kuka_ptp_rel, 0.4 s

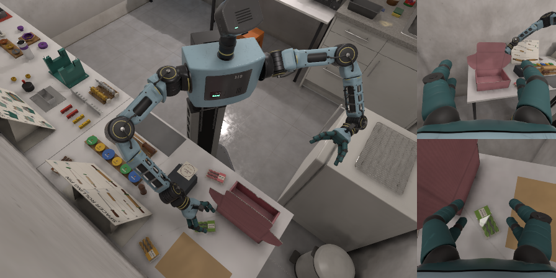R joints 85 57 -123 93 -46 12 -147, 543 -198 129, 45 56 -70, 77 -63 -1, 76, tips 19 -46 131, 19 46 131, -19 46 131, -19 -46 131. L joints -32 111 -13 89 34 76 138, 452 349 338, 40 -91 -7, -91 -40 5, 112, tips 19 66 131, 19 -66 131, -19 -66 131, -19 66 131. Torso joints 811. Base. Camera 817 -349 1253, -50 21 -84, 29 96 7

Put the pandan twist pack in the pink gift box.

R: PTP_REL {A1 1.75, A2 -5.39, A3 1.85, A4 -6.47, A5 -8.18, A6 15.45, A7 -0.03}
R: GRIP(75.9)
L: PTP_REL {A1 0.83, A2 0.24, A3 -0.67, A4 0.22, A5 0.12, A6 0.04, A7 0.16}
SET_torso({t1 -2.4})
